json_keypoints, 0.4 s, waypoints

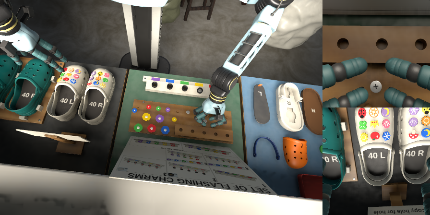R 465 -210 240, 0 0 -100, 0 100 0, 112, tips 19 -66 131, 19 66 131, -19 66 131, -19 -66 131. L 517 395 31, 50 3 -87, 5 -100 0, 16, tips 19 16 109, 19 -16 109, -19 -16 109, -19 17 109. Base. Camera 735 189 710, -36 1 -93, -15 99 6
{"right": {"points": [465.5, -210.1, 359.7, 465.3, -276.1, 239.7, 465.4, -144.4, 239.6], "thumb": [18.6, -65.9, 131.2], "index": [18.6, 65.7, 131.2], "middle": [-18.6, 65.7, 131.2], "ring": [-18.6, -65.7, 131.2]}, "left": {"points": [457.5, 392.1, 135.6, 517.8, 377.1, 31.4, 516.1, 413.5, 31.5], "thumb": [18.6, 16.3, 109.4], "index": [18.6, -16.3, 109.3], "middle": [-18.6, -16.3, 108.8], "ring": [-18.6, 16.6, 108.9]}, "base": [0.0, 0.0, 0.000]}

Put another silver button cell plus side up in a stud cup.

{"right": {"points": [465.4, -210.3, 359.7, 465.2, -276.2, 239.7, 465.2, -144.5, 239.7]}, "left": {"points": [458.0, 392.7, 114.5, 518.5, 377.9, 10.3, 516.8, 414.2, 10.5], "thumb": [18.6, 16.3, 109.5], "index": [18.6, -16.4, 109.2], "middle": [-18.6, -16.0, 108.9], "ring": [-18.6, 16.7, 108.8]}, "base": [0.0, -0.1, 0.000]}
